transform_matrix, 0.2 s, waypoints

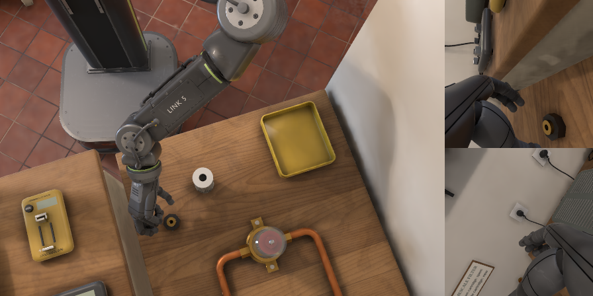R 495 12 444, 39 92 -3, 86 -38 -35, 81, tips 13 -10 103, 18 89 104, 3 90 105, -11 90 102, -24 88 86. L 563 242 67, 32 46 -83, -82 57 0, 51, tips 13 -7 104, 20 -71 105, 5 -71 105, -8 -34 56, -18 -33 50. Base. Camera 656 367 960, -25 1 -97, 4 100 0
right matrix: 0.335 0.856 0.395 0.495 -0.117 -0.378 0.918 0.012 0.935 -0.354 -0.026 0.444; gripper: 0.081; thumb: 0.013 -0.010 0.103; index: 0.018 0.089 0.104; middle: 0.003 0.090 0.105; ring: -0.011 0.090 0.102; little: -0.024 0.088 0.086
left matrix: -0.471 -0.821 0.322 0.563 -0.679 0.570 0.462 0.242 -0.563 -0.001 -0.827 0.067; gripper: 0.051; thumb: 0.013 -0.007 0.104; index: 0.020 -0.071 0.105; middle: 0.005 -0.071 0.105; ring: -0.008 -0.034 0.056; little: -0.018 -0.033 0.050
base: 0.000 0.000 0.000

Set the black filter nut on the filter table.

right matrix: 0.334 0.856 0.395 0.495 -0.118 -0.378 0.918 0.012 0.935 -0.353 -0.025 0.444
left matrix: -0.461 -0.821 0.337 0.563 -0.660 0.570 0.489 0.242 -0.594 0.003 -0.805 0.061; gripper: 0.049; thumb: 0.013 -0.009 0.104; index: 0.020 -0.069 0.105; middle: 0.005 -0.069 0.105; ring: -0.008 -0.033 0.055; little: -0.017 -0.033 0.050
